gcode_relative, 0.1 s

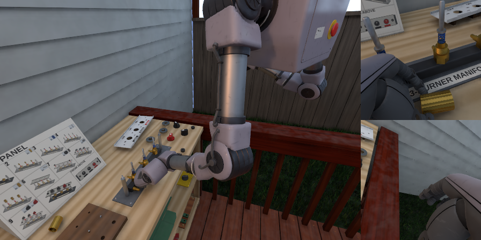R 399 -330 286, 0 0 -100, 100 0 0, 96, tips 15 -12 123, 26 105 124, 5 106 125, -16 106 122, -40 102 103. L 325 347 18, 16 -42 -89, -87 -48 8, 14, tips 15 -26 124, 22 -67 125, 5 -44 74, -11 -40 66, -27 -37 59. Base. Camera -262 617 686, 69 -54 -49, -63 -77 -4

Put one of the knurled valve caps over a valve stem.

T2 G91 G1 X-0.2 Y0.0 Z0.8 A0.0 B0.0 C0.0 S0.0
T2 M100 (index) 0.0 1.2 -0.6
